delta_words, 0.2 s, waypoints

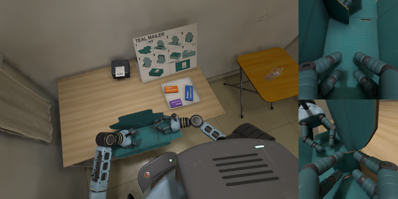R 39 852 241, -95 32 1, 9 24 97, 14, tips 19 -14 131, 19 16 131, -19 15 131, -19 -18 132. L -83 872 172, 57 80 19, 31 0 -95, 20, tips 18 18 131, 19 -18 131, -19 -18 132, -19 18 131. Base. Camera 1701, -1 90 43, 100 1 0

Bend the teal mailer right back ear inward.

R left 27 up 1 near 13 tipleft 1 open 2t500496501i500498500m500500500r500503499 L right 2 down 6 near 1 tipaway 0t500501500i500499499m500499501r500502501 B500500500
